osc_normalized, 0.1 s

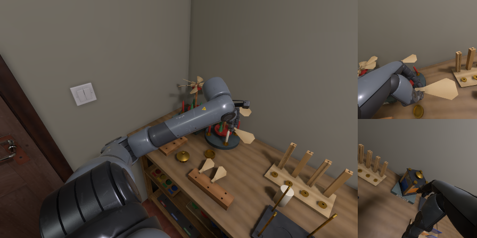R 549 -256 1149, 0 0 -100, 100 0 0, 96, tips 17 -13 122, 29 106 123, 6 107 125, -18 107 121. L 577 353 1068, 9 -22 -97, -91 -40 0, 0, tips 16 -34 123, 24 -55 125, 6 -44 68, -13 -41 61. Base. Head 54 36. Camera 102 71 1475, 48 65 -59, 81 -59 0

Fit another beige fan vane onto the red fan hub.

[0.000, 0.000, 0.000, 0.000, 0.000, 0.000, -1.00, 0.000, 0.000, 0.000, 0.000, 0.000, 0.000, 0.000, 0.000, 0.000, 0.000, 0.000, 0.000, 0.050, 0.041, 0.027, -0.002, 0.003, 0.108, 1.00, 0.000, 0.000, 0.000, 0.000, 0.000, 0.000, 0.000, 0.000, 0.000, 0.000, 0.000, 0.000, 0.000, 0.000, 0.000, 0.000, 0.000]
